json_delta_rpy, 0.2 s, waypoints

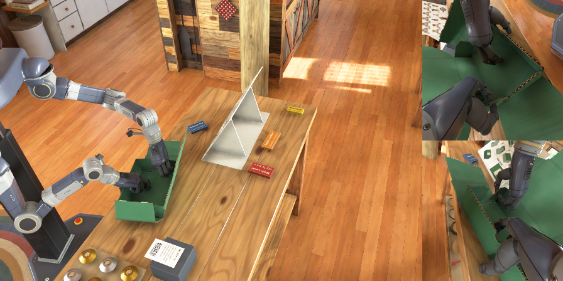R 478 -15 15, 3 1 -100, 85 52 3, 80, tips 15 1 124, 23 93 125, 7 98 124, -10 41 65, -21 39 59. L 582 114 49, 26 34 -90, -12 94 32, 18, tips 18 -37 108, 19 -52 108, 4 -88 118, -12 -76 110, -23 -65 98. Base. Camera 1070 -938 1169, -19 73 -66, 98 18 -9

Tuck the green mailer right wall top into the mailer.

{"right": {"position": {"x": -3.0, "y": -2.4, "z": -17.3}, "rotation": {"roll": -1.2, "pitch": 2.1, "yaw": -0.3}, "grip": 0.68, "thumb": {"thumb_x": 0.0, "thumb_y": 4.3, "thumb_z": 0.5}, "index": {"index_x": 0.0, "index_y": -2.7, "index_z": 0.5}, "middle": {"middle_x": -1.0, "middle_y": -3.7, "middle_z": 1.2}, "ring": {"ring_x": 0.0, "ring_y": 0.2, "ring_z": -0.7}, "little": {"little_x": 0.3, "little_y": -0.1, "little_z": 0.1}}, "left": {"position": {"x": -0.1, "y": 1.0, "z": -2.3}, "rotation": {"roll": 0.4, "pitch": 0.4, "yaw": 0.1}, "grip": 0.04, "thumb": {"thumb_x": 1.9, "thumb_y": -22.6, "thumb_z": -19.2}, "index": {"index_x": 5.2, "index_y": 21.0, "index_z": -16.8}, "middle": {"middle_x": 0.0, "middle_y": -4.0, "middle_z": 3.0}, "ring": {"ring_x": 0.0, "ring_y": -0.5, "ring_z": 4.0}, "little": {"little_x": -0.5, "little_y": 6.5, "little_z": 2.5}}, "base": {"forward": 0.1, "left": -0.2, "turn_left": 0.0}}
